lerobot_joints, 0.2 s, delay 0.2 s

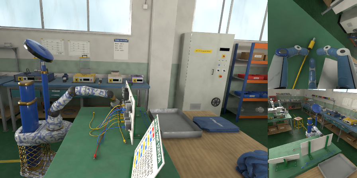R joints 31 40 36 67 16 61 -11, 685 41 30, 33 56 -76, 94 -11 33, 26, tips 0 -21 133, 18 11 133, -18 10 133. Torso joints 298. Base. Camera 638 -1567 647, 12 96 -24, 99 -11 4
{"j1.pos": 30.7, "j2.pos": 40.3, "j3.pos": 36.5, "j4.pos": 66.9, "j5.pos": 15.8, "j6.pos": 60.8, "j7.pos": -10.6, "grip.pos": 18, "thumb_x.pos": 0.0, "thumb_y.pos": -20.7, "thumb_z.pos": 132.6, "index_x.pos": 18.3, "index_y.pos": 10.7, "index_z.pos": 132.6, "middle_x.pos": -18.3, "middle_y.pos": 10.5, "middle_z.pos": 132.5, "t1.pos": 297.9, "forward.pos": 0.0, "left.pos": 0.0, "turn_left.pos": 0.0}

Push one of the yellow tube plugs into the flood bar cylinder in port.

{"j1.pos": 30.0, "j2.pos": 41.1, "j3.pos": 36.3, "j4.pos": 69.8, "j5.pos": 15.9, "j6.pos": 56.7, "j7.pos": -11.1, "grip.pos": 17, "thumb_x.pos": 0.0, "thumb_y.pos": -19.7, "thumb_z.pos": 132.6, "index_x.pos": 17.3, "index_y.pos": 9.7, "index_z.pos": 132.6, "middle_x.pos": -17.3, "middle_y.pos": 10.5, "middle_z.pos": 132.5, "t1.pos": 298.0, "forward.pos": 0.0, "left.pos": 0.1, "turn_left.pos": 0.0}
